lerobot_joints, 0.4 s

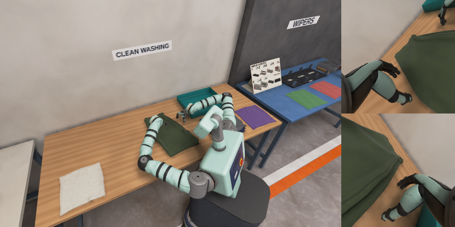R joints 77 94 -66 124 77 -75 97, 540 -331 28, 0 1 -100, 97 -24 0, 73, tips 13 -3 104, 18 83 105, 3 83 105. L joints 101 33 -61 85 87 -88 70, 618 -52 101, 0 1 -100, -87 50 0, 56, tips 13 -5 104, 18 -73 105, 3 -74 105. Torso joints 120. Base. Camera 3 645 1064, 42 -63 -65, -84 -54 -2
{"right_j1.pos": 77.4, "right_j2.pos": 94.2, "right_j3.pos": -65.9, "right_j4.pos": 123.8, "right_j5.pos": 76.8, "right_j6.pos": -74.6, "right_j7.pos": 97.2, "right_grip.pos": 91, "right_thumb_x.pos": 12.9, "right_thumb_y.pos": -3.2, "right_thumb_z.pos": 104.3, "right_index_x.pos": 17.7, "right_index_y.pos": 82.6, "right_index_z.pos": 105.2, "right_middle_x.pos": 3.5, "right_middle_y.pos": 82.9, "right_middle_z.pos": 105.1, "left_j1.pos": 101.1, "left_j2.pos": 32.9, "left_j3.pos": -60.8, "left_j4.pos": 85.1, "left_j5.pos": 87.2, "left_j6.pos": -88.2, "left_j7.pos": 69.7, "left_grip.pos": 69, "left_thumb_x.pos": 12.7, "left_thumb_y.pos": -5.2, "left_thumb_z.pos": 104.4, "left_index_x.pos": 18.1, "left_index_y.pos": -73.3, "left_index_z.pos": 105.0, "left_middle_x.pos": 3.1, "left_middle_y.pos": -74.0, "left_middle_z.pos": 105.1, "t1.pos": 119.8, "forward.pos": 0.0, "left.pos": 0.0, "turn_left.pos": 0.0}

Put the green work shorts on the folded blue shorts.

{"right_j1.pos": 82.5, "right_j2.pos": 96.1, "right_j3.pos": -64.0, "right_j4.pos": 128.0, "right_j5.pos": 85.4, "right_j6.pos": -85.7, "right_j7.pos": 106.0, "right_grip.pos": 76, "right_thumb_x.pos": 12.9, "right_thumb_y.pos": 2.5, "right_thumb_z.pos": 104.7, "right_index_x.pos": 17.6, "right_index_y.pos": 78.8, "right_index_z.pos": 105.7, "right_middle_x.pos": 3.5, "right_middle_y.pos": 79.1, "right_middle_z.pos": 105.1, "left_j1.pos": 100.8, "left_j2.pos": 30.9, "left_j3.pos": -61.5, "left_j4.pos": 83.1, "left_j5.pos": 85.5, "left_j6.pos": -87.1, "left_j7.pos": 69.5, "left_grip.pos": 70, "left_thumb_x.pos": 12.4, "left_thumb_y.pos": -4.4, "left_thumb_z.pos": 104.4, "left_index_x.pos": 18.0, "left_index_y.pos": -72.8, "left_index_z.pos": 105.0, "left_middle_x.pos": 3.1, "left_middle_y.pos": -74.2, "left_middle_z.pos": 105.1, "t1.pos": 119.8, "forward.pos": 0.0, "left.pos": -0.1, "turn_left.pos": 0.0}
